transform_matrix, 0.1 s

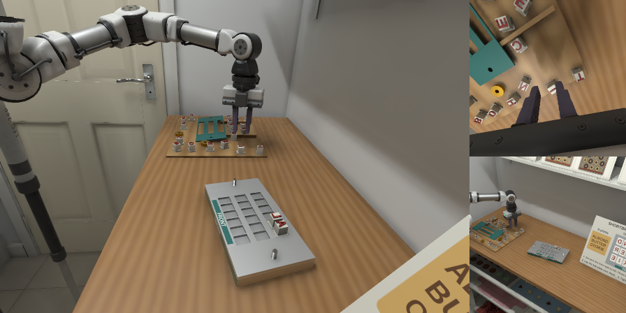R 782 5 78, 1 -1 -100, 89 -45 1, 26. Base. Camera 571 -640 329, 26 85 -45, 96 -26 5
matrix: 0.447 0.895 0.008 0.782 0.895 -0.447 -0.005 0.005 -0.001 0.009 -1.000 0.078; gripper: 0.026
base: 0.000 0.000 0.000

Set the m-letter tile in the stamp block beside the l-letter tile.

matrix: 0.544 0.839 0.003 0.789 0.839 -0.544 0.003 0.070 0.004 0.001 -1.000 0.077
